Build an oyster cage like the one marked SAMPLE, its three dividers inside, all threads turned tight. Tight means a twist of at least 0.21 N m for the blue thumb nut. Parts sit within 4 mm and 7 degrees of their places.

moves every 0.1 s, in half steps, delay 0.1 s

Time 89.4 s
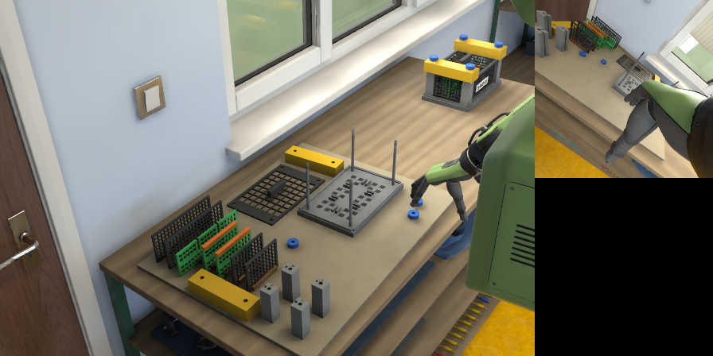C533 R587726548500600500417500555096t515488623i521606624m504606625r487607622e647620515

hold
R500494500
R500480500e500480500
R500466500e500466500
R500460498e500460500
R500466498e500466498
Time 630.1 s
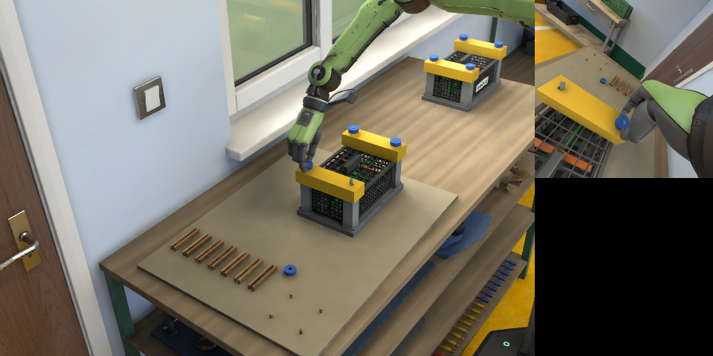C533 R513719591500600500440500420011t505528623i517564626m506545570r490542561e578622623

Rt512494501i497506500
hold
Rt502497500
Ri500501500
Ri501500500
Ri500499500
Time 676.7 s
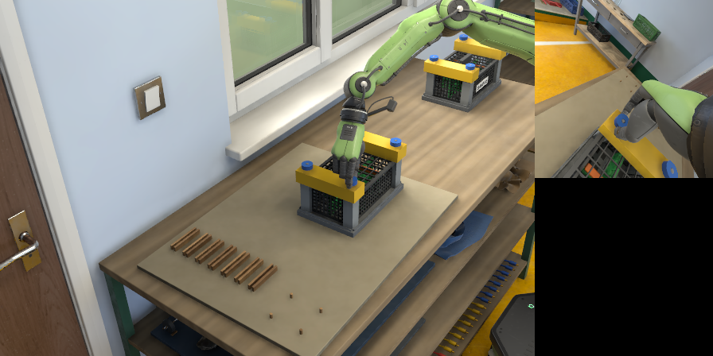C533 R539719572500600500462500408012t515527624i516565626m506543569r490541561e603639626

hold
Rm500500497r500501497
hold
Rm500500497r500501498
hold
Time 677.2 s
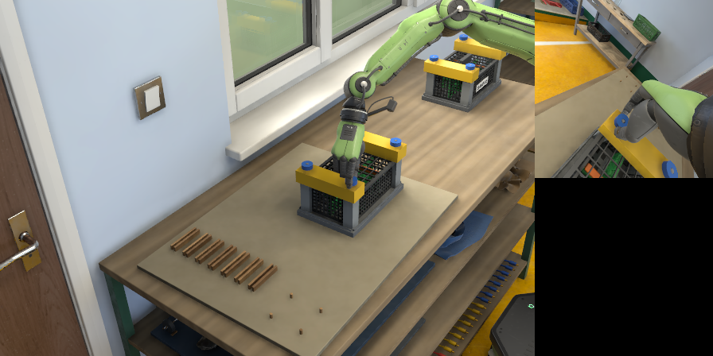C533 R539719572500600500462500408012t515527624i515565626m506544565r490542557e603639626

Rm500501498r499501499
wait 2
Rt501506499i501494499m500499502r501499501
Rt500496500i500504500m500499503r501499502
Rt498495500i502504500m500499503r500499503
Rt493497500i507502500m500500503
Rt487502500i513497500r500500502
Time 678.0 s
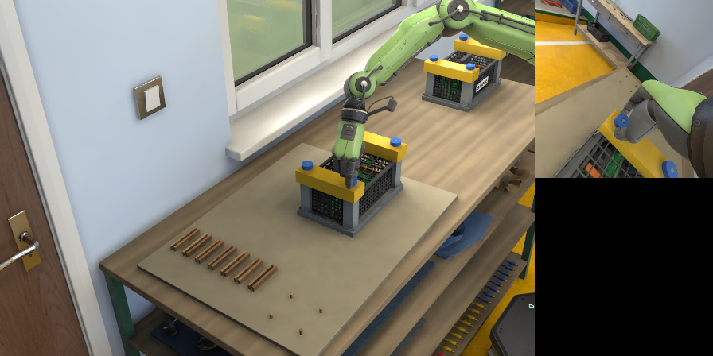C533 R539719572500600500462500408017t514524624i517569626m506543566r490541558e603639626

Rt485507500i514494500m500500502r500500502
Rt489508500i509492500
Rt498510500i501491499m500500501
Rt507512499i495489497m500500501r500500501
Rt511513498i493487496
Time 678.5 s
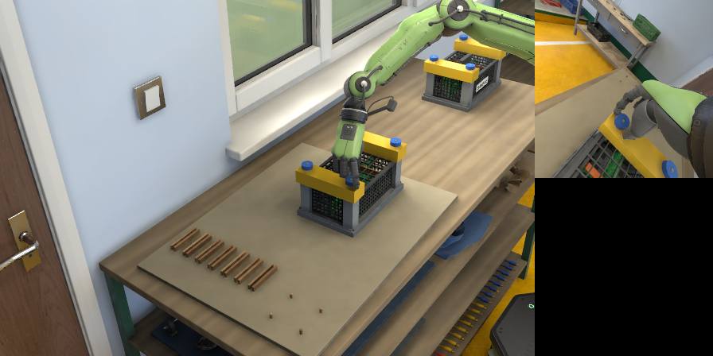C533 R539719572500600500462500408003t499533625i531559626m506543569r490541561e603639626

Rt511507499i494491497m500500501
hold
Rt511507499i493492497m500500501r500500501
Rt512508498i493491496
Rt513508497i493491496
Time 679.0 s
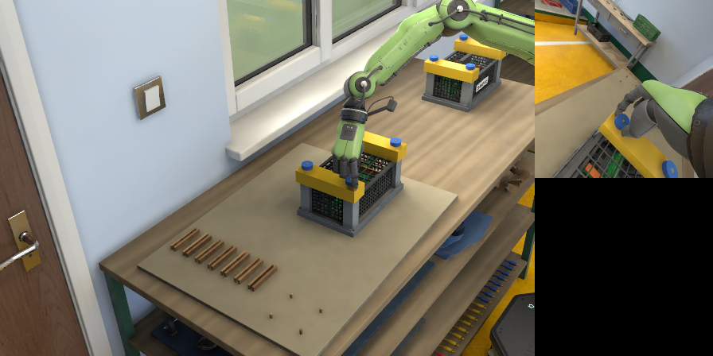C533 R539719572500600500462500408005t503532624i527561626m506543570r490541562e603639626

Rt513510497i493490496
Rt513511497i494489496
Ri495488496
Rt510513496
Rt505499500i497501500
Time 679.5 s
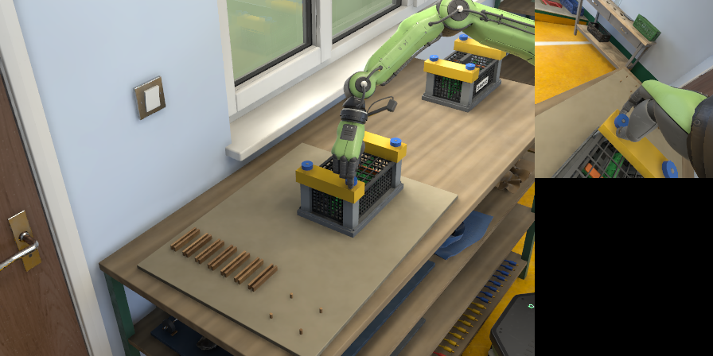C533 R539719572500600500462500408011t513528625i517565626m506543570r490541562e603639626

Rt503496500i498503500
Rt501495500i499504500
Rt496496500i504502500
Rt488500500i511499500
Rt483506500i515495500
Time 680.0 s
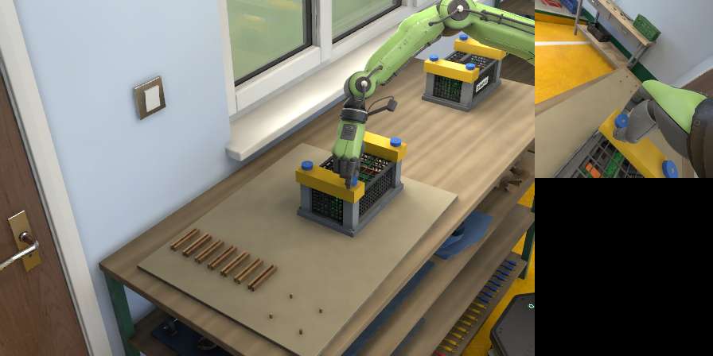C533 R539719572500600500462500408018t514523625i517569626m506543570r490541562e603639626

Rt485508499i514492499
Rt494509499i506491499
Rt504511499i498489498
Rt510513499i493488497
Rt511508500i493490498
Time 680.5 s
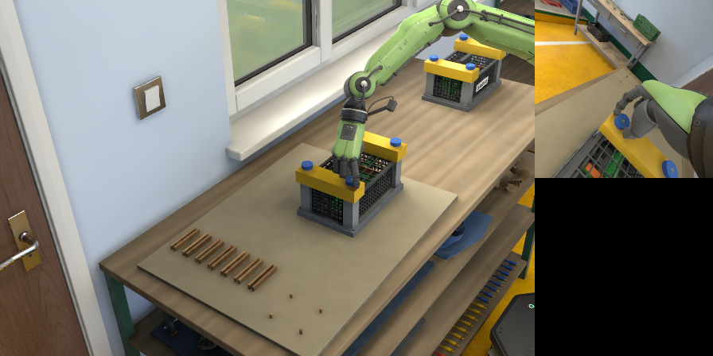C533 R539719572500600500462500408002t500533624i531559625m506543570r490541562e603639626

Ri493491497
Rt511507499
Rt512508498i493491496
Rt513508497i493491496
Rt513509497i492490496
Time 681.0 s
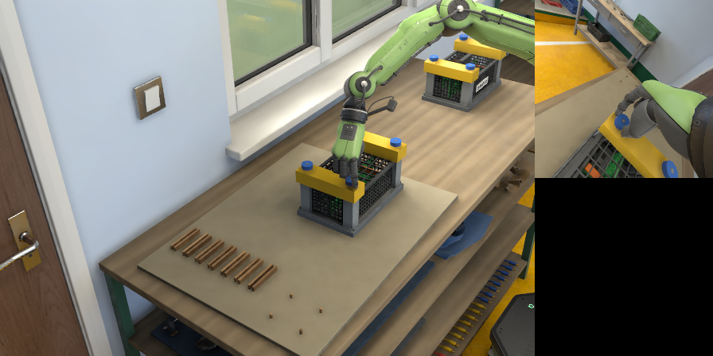C533 R539719572500600500462500408007t504531624i526562626m506543570r490541562e603639626

Rt513511497i493489496
Rt512512497i494488496
hold
Rt505500500i497500500
Rt503497500i499502500
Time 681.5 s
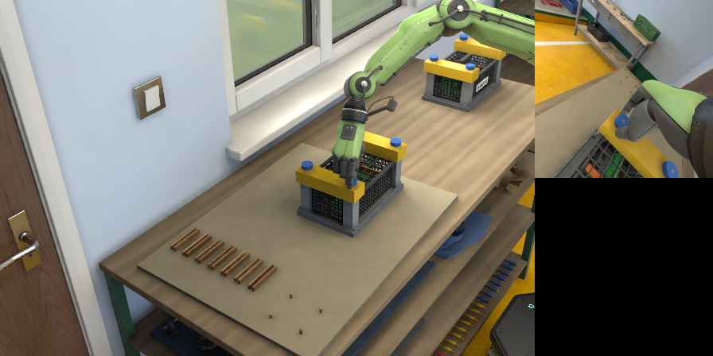C533 R539719572500600500462500408012t515527625i516566626m506543570r490541562e603639626

Rt502495499i499503499
Rt498496499i501502499
Rt491499500i508500500
Rt485504500i514496500
Rt484508500i515493500
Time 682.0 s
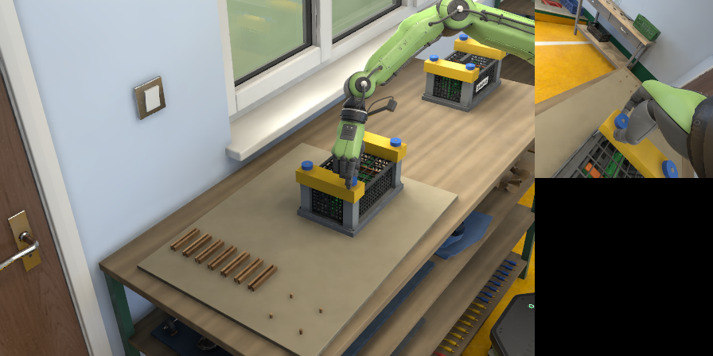C533 R539719572500600500462500408018t511523624i520569626m506543570r490541562e603639626

Rt490509500i509492500
Rt500510500i501491499
Rt507512499i494488497
Rt510512498i492487496
Rt511508499i494490497
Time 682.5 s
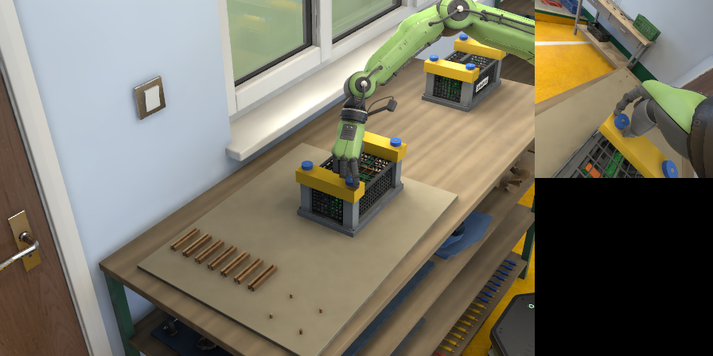C533 R539719572500600500462500408003t500533624i530559626m506543570r490541562e603639626

Rt511507499i494491497
Rt512507499i494491497
Rt513508498i493491496
Rt513509497i492490496
Rt513510497i492489496
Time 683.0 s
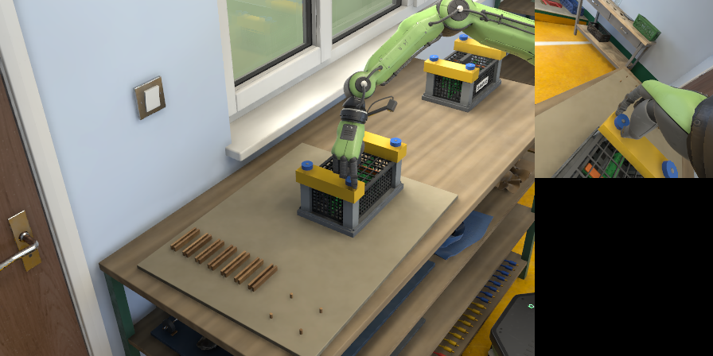C533 R539719572500600500462500408008t505530624i526563626m506543570r490541562e603639626

Rt513512497i494488496
Rt511513496i496487496
Rt509514496
Rt502499499i497501499
Rt500495500i498504500
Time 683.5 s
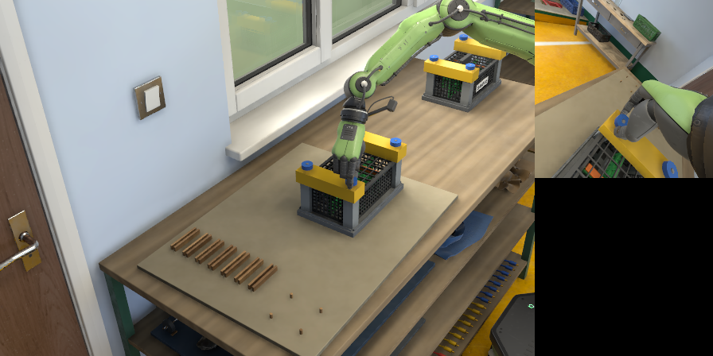C533 R539719572500600500462500408012t518528625i516566626m506543570r490541562e603639626

Rt498495500
Rt493497500i505501500
Rt486502500i512498500
Rt484506500i516494500
Rt487509500i512492500
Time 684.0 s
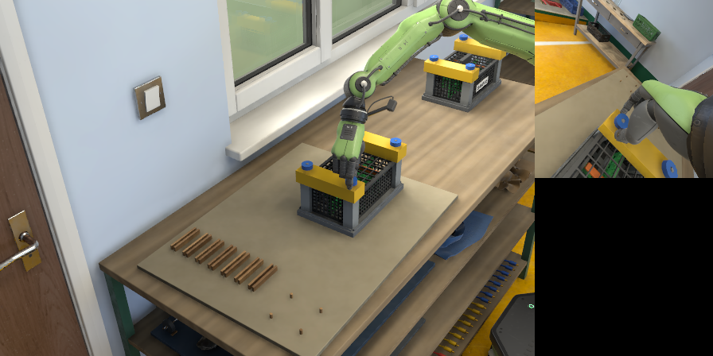C533 R539719572500600500462500408017t507524625i524568626m506543570r490541562e603639626

Rt496509500i504491499
Rt505512499i496489497
Rt510513498i493487496
Rt512508499i494490497
Ri494491497
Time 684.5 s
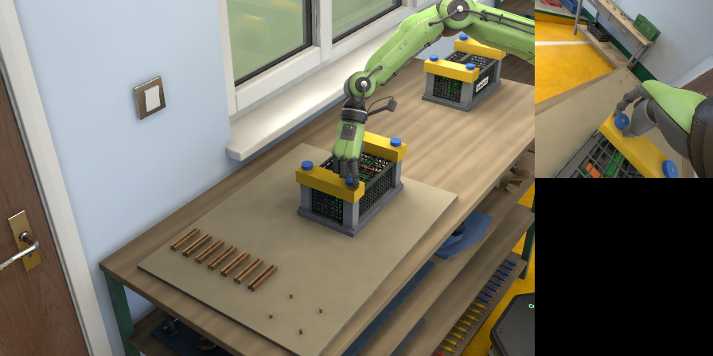C533 R539719572500600500462500408002t500534624i530559626m506543570r490541562e603639626

Rt512508499i494491497
Rt512509498i493491496
Rt513509497i493491496
Rt513510497i492490496
Rt512511496i493489496
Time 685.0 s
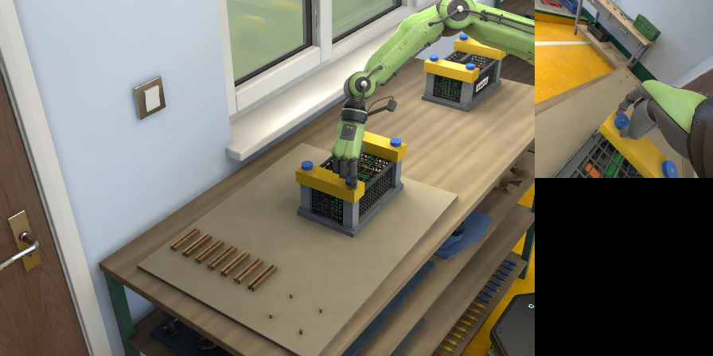C533 R539719572500600500462500408009t507529625i524563626m506543570r490541562e603639626

Rt511513496i494488496
hold
Rt504500500i498500500
Rt502497500i499503500
Rt501495500i499504500
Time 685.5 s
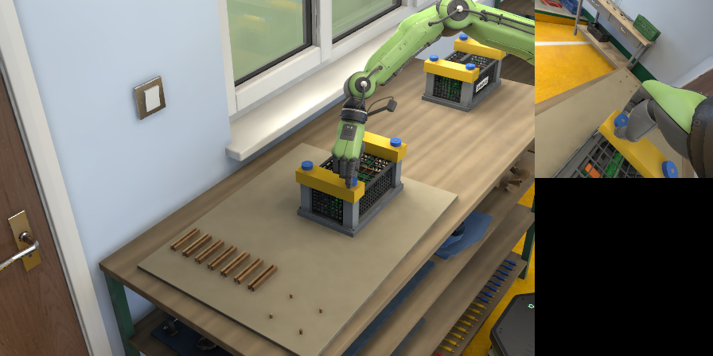C533 R539719572500600500462500408013t516527625i515566626m506543570r490541562e603639626

Rt497496500i502503500
Rt490499500i510500500
Rt484505500i515495500
Rt485508500i515492500
Rt492509499i507492499
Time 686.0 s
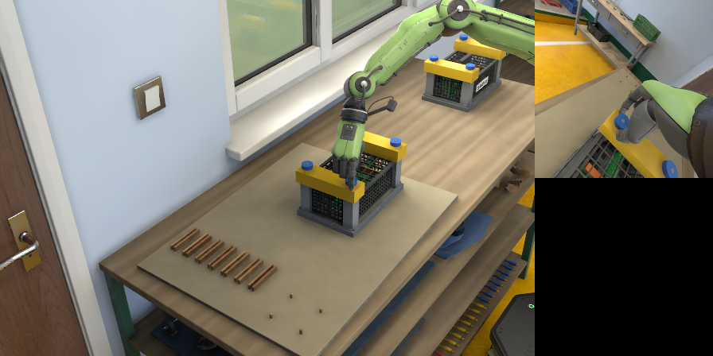C533 R539719572500600500462500408014t504525625i528566626m506543570r490541562e603639626

Rt502511499i499490498
Rt508512499i493488497
Rt510512499i493488497
Rt510507500i494491498
Rt511507499i494492497
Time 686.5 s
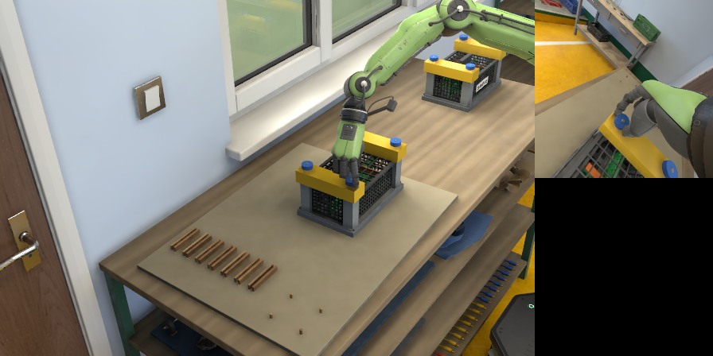C533 R539719572500600500462500408002t501534624i529558626m506543570r490541562e603639626

Rt512507498i493492496
Rt512508498i493491496
Rt513509497i493491496
Rt513511497i494490496
Rt512512496i494488496
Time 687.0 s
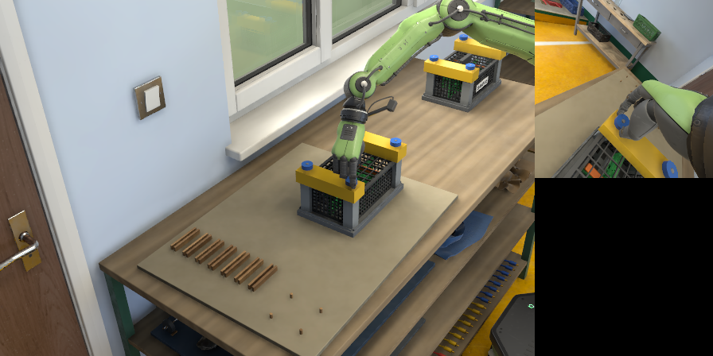C533 R539719572500600500462500408010t508529625i522564626m506543570r490541562e603639626

Rt510513496
Rt509513496
Rt505497500i498502500
Rt504495500i498504500
Rt501495500i500504500
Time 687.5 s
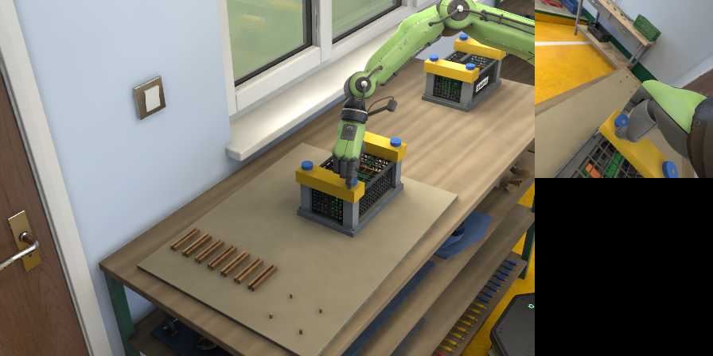C533 R539719572500600500462500407014t516526624i515567626m506543570r490541562e603639626

Rt493498500i507502500
Rt485503500i513497500
Rt483507500i515493500
Rt489509500i511492500
Rt498510500i502491499
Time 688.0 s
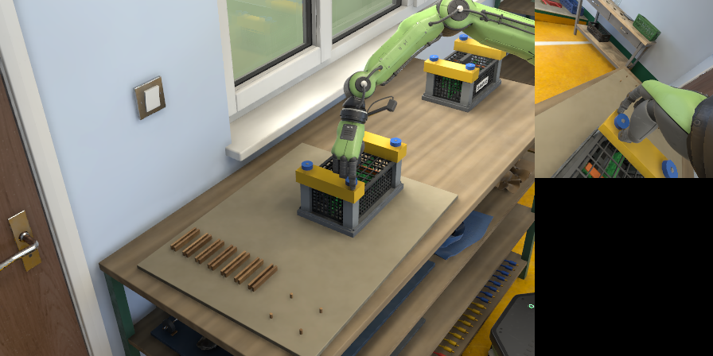C533 R539719572500600500462500408012t500527625i530564626m506543570r490541562e603639626

Rt506512499i495489497
Rt510512498i492487496
Rt511507499i494491497
hold
Rt512507499i494491497
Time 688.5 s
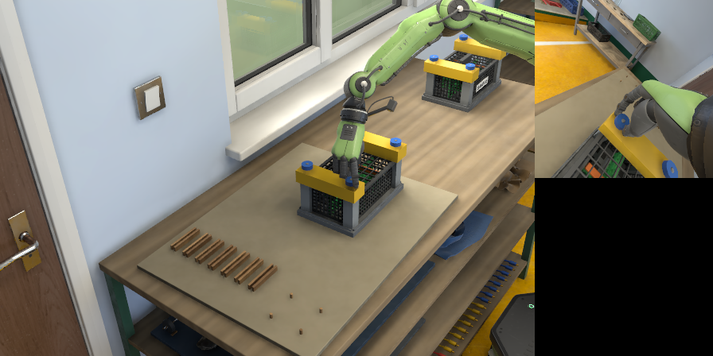C533 R539719572500600500462500408002t501534624i529559626m506543570r490541562e603639626

Rt513507498i493492496
Rt514507498i492492496
Rt515508497i493491496
Rt515510497i493490496
Rt515511497
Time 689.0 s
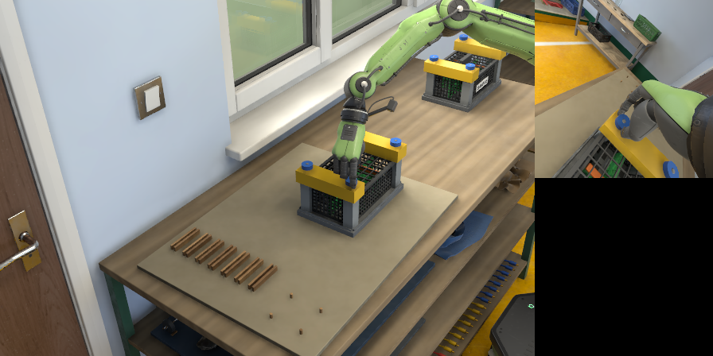C533 R540719572500600500462500407008t505530624i521563626m506543570r490541562e603639626

Rt514512497
Rt510498500i497501500
Rt509495500i497504500
Rt507495500i498504500
Rt497497501i503502500
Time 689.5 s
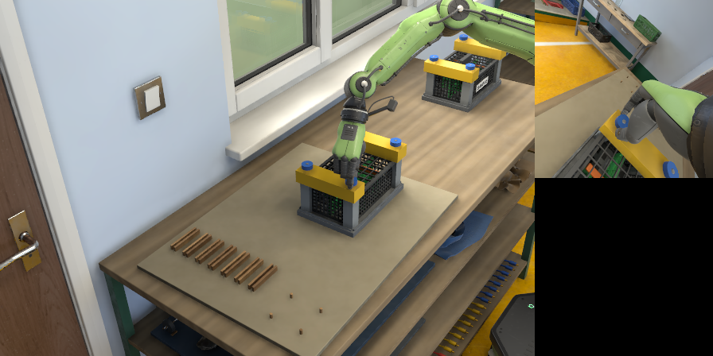C533 R539719572500600500462500407016t516525624i515568626m506543570r490541562e603639626

Rt489501501i511499500
Rt483506500i515494500
Rt485508500i514492500
Rt494509499i506491499
Rt504511499i497490498
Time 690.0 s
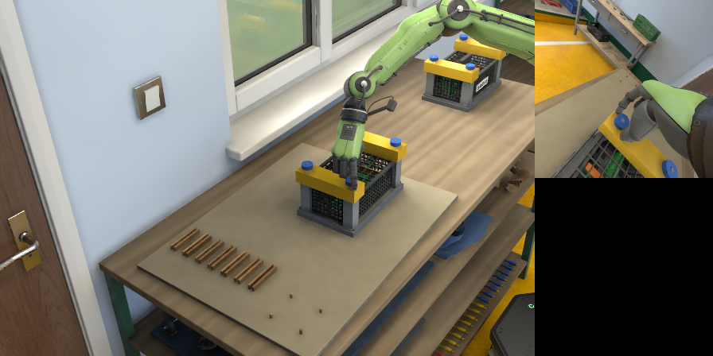C533 R539719572500600500462500408010t498528625i532563626m506543570r490541562e603639626

Rt510513499i493487497
Rt511508500i493490498
Rt511508499i494491497
Rt511508499i493491497
Rt511508498i493491496
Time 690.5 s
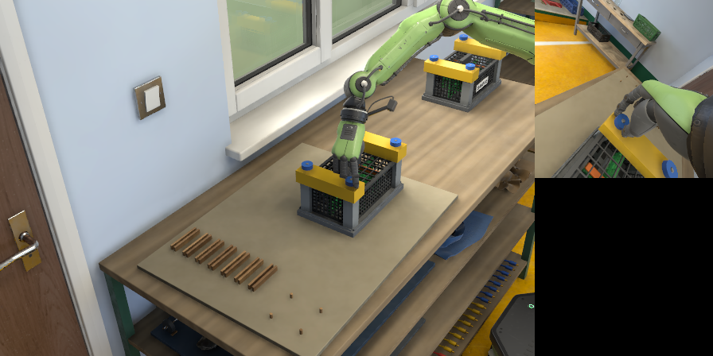C533 R539719572500600500462500408004t502532625i529559626m506543570r490541562e603639626

Rt513509498i493492496
Rt514510497i493492496
Rt514511496i493491496
Rt513512496i493490496
Rt512512496
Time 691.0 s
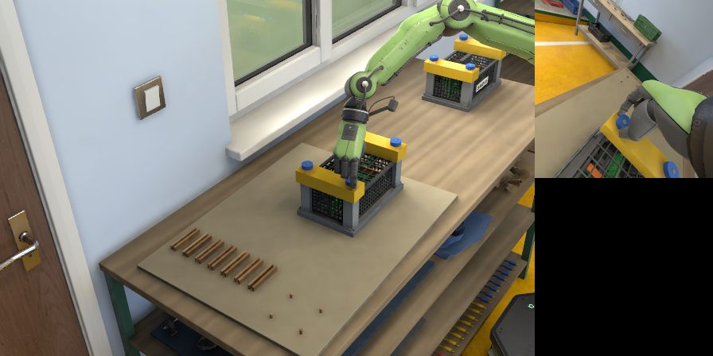C533 R540719572500600500462500407010t508528624i520564626m506543570r490541562e603639626

Rt508512497i498488497
Rt508507498i499494498
Rt508498500i498502500
Rt508495501i498505500
hold
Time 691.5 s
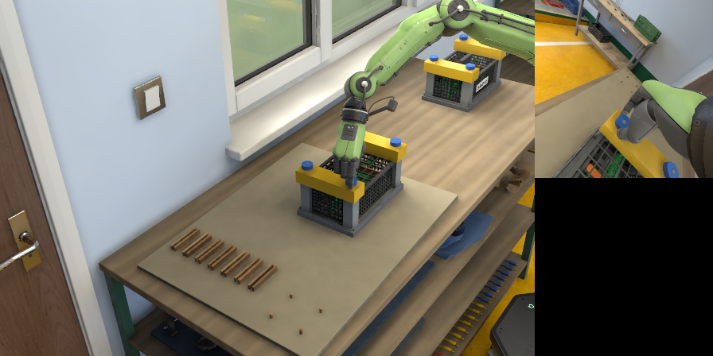C533 R539719572500600500462500407014t514526624i515567626m506543570r490541562e603639626

Rt501497500
Rt499499500
Ri501500500
Rt500501500i500500499
Rt499501500i500501499m500500502r500499502
Rr500499504
Rt499499500i500502500m500500502
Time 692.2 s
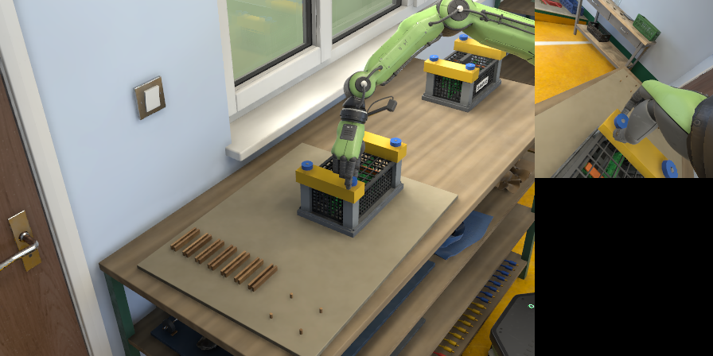C533 R539719572500600500462500408018t516523624i515570625m506543571r490541563e603639626

Rt499496500i500504500m500500502
Rm500500502
Rt500497500
hold
hold
hold
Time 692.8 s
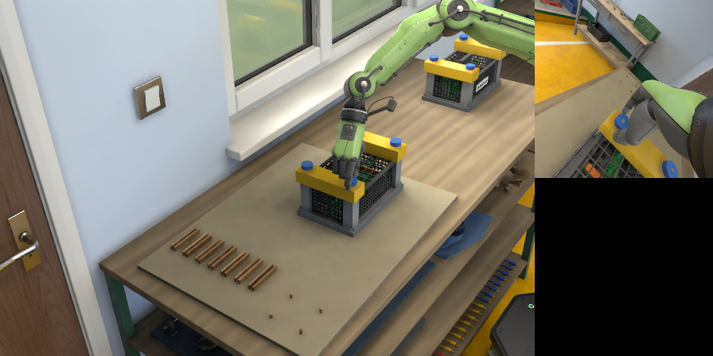C533 R539719572500600500462500408024t515519624i515574625m506543574r490540566e603639626

R500494500e500492500
R500480500e500480500
R500464500e500464500
R502450499e500456500
R502442499e502450500
R502446500e500452500
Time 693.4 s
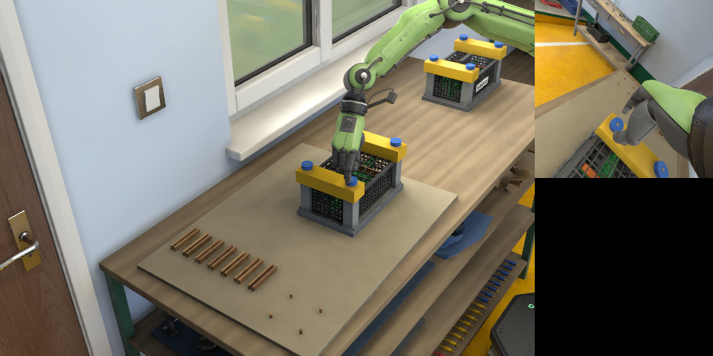C533 R539711572500600500462500408024t515519624i515574625m506543574r490540566e603630626

R502452500e500454500
R502454500e500454500
R502454500e500454500
R502462500e500456500
R502480500e498472500
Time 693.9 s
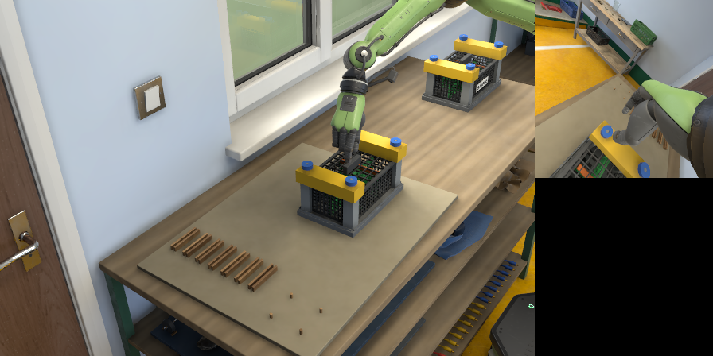C533 R539698572500600500462500408024t515519624i515574625m506543574r490540566e603618626

hold
hold
hold
hold
R500500500500502500500
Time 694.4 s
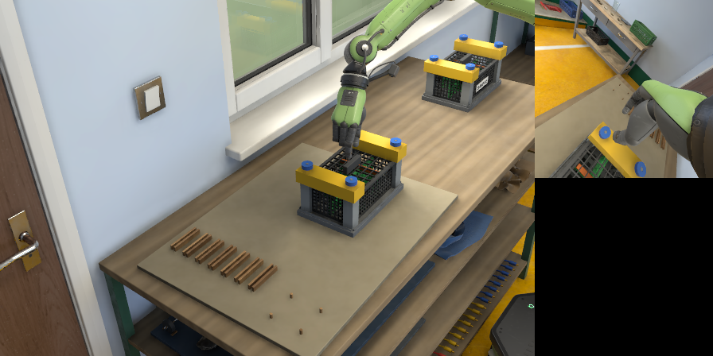C533 R539697572500600500462500408024t515519624i515574625m506543574r490540566e603617626

R500510498500506500500
R499526496500512500500
R497542495500520500500
R497552495500526498500
R499556498500528498500
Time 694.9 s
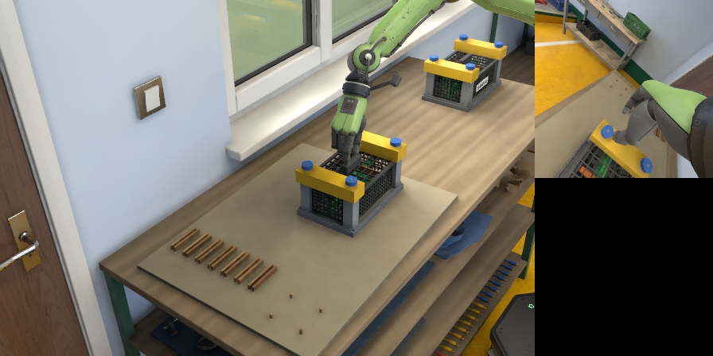C533 R539705571501600500449501414024t515519624i515574625m506543574r490540566e602619624

R500556500500528500500
R500550500500526502500
R501546502500522502500
R501534502500518502500
R501526502500512502500
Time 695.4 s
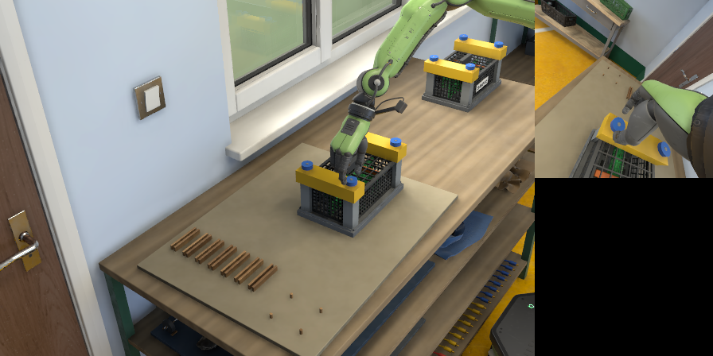C533 R539717572500600500432500427024t515519624i515574625m506543574r490540566e601623621

R502512500500506502500
R502504500500502500500
hold
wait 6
R500502500500502500500
hold
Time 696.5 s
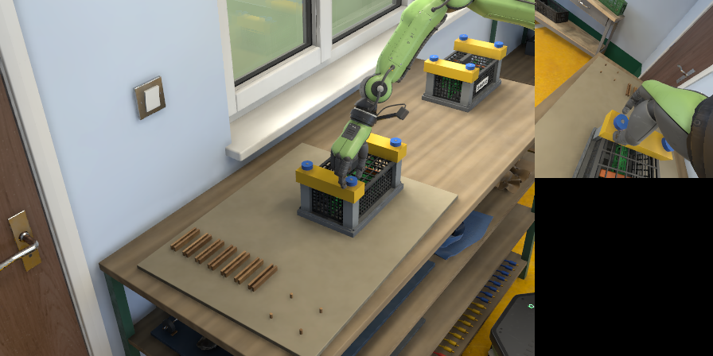C533 R539719572500600500429500429024t515519624i515574625m506543574r490540566e600623620

hold
hold
Rt500506500i500495500
hold
hold
Rt500504500i500495500
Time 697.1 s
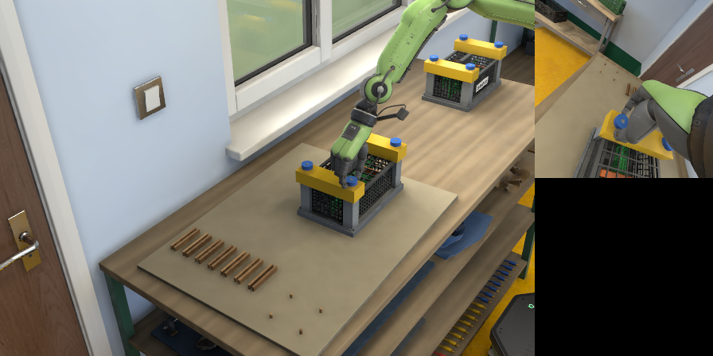C533 R539719572500600500429500429017t515525624i515570625m506543574r490540566e600623620

Rt500504500
Rt500504500i500495500
Rt500499500i500495500
Rt500503499i500498499
Rt501508498i501494498m500500499r500500499
R502500500t501513497i501491497m500500497r500500497
Rt501513497i502490498
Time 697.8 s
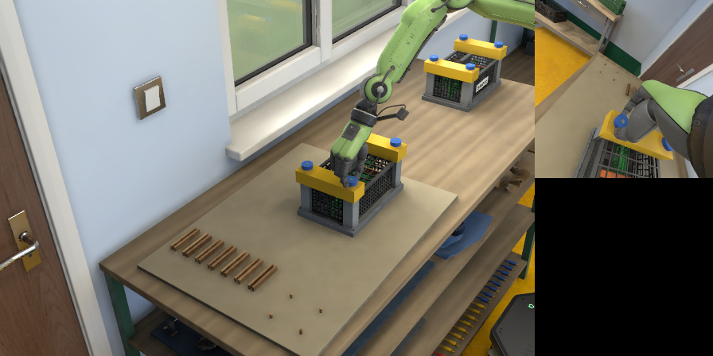C533 R539719572500600500429500429013t515527624i515565625m506543574r490540566e600623620

Ri501490497m500500497r500500497
Rm500500497r500500497
Ri501489497m500500497
Rm500500497r500500497
hold
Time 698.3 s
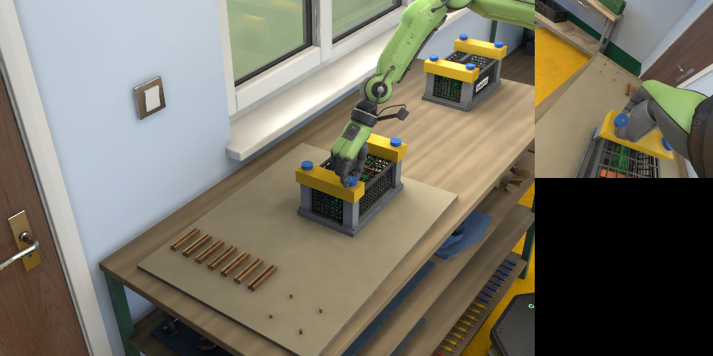C533 R539719572500600500429500429012t515528624i515565625m507543568r490540561e600623621

Rm500500497r500501497
hold
Rm500500497r500501498
hold
hold
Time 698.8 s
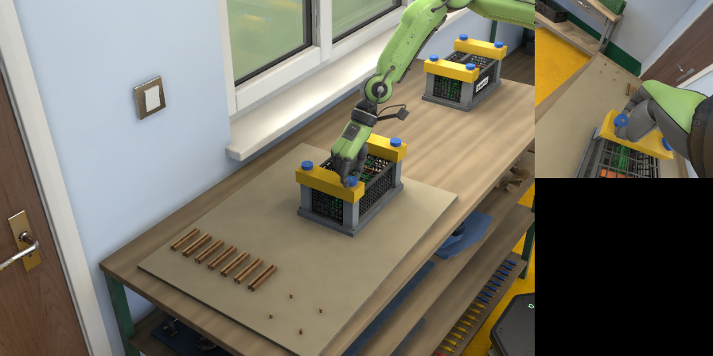C533 R539719572500600500429500429012t515528624i515566625m507543564r490542557e600623621

Rm500501499r500501499
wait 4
Rt501506499i501494499m500500501r500500501
Rt500496500i500504500m500500502r500499502
Rt498495500i501505500m500500503r500499503
Rt493497500i507503500m500500503
Rt487502500i513498500r500500502
Rt485507500i515493500m500500502
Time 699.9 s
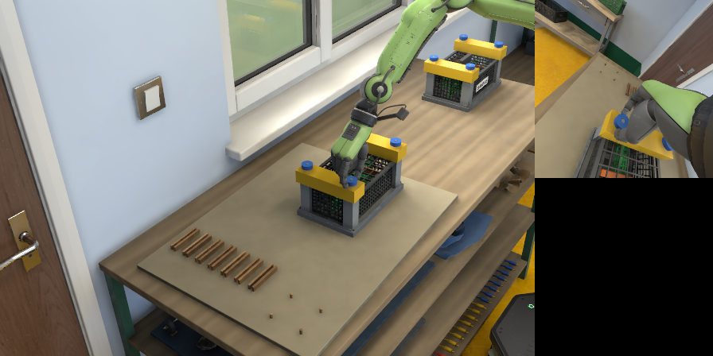C533 R539719572500600500429500429018t511524624i520570625m507544566r490542559e600623621

Rt490509500i510492500r500500502
Rt498510500i501491499m500500502
Rt507512499i495489497
Rt510512498i493488496
Rt511508499i494491497
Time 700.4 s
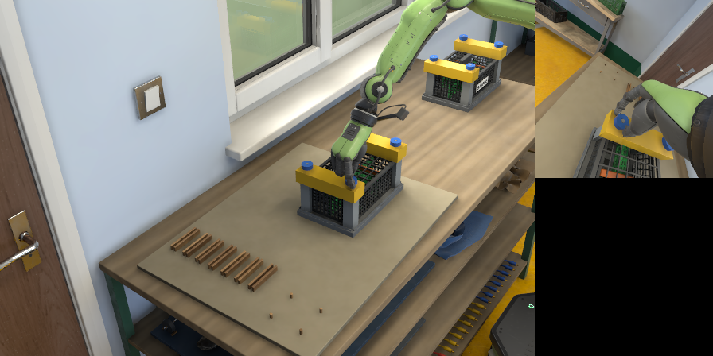C533 R539719572500600500429500429002t500534625i530559625m507544569r490542561e600623621

Rt511507499r500500501
Rt511507499i494492497m500500501
Rt512507499i494492497
Rt513507498i493492496
Rt515508497i493492496
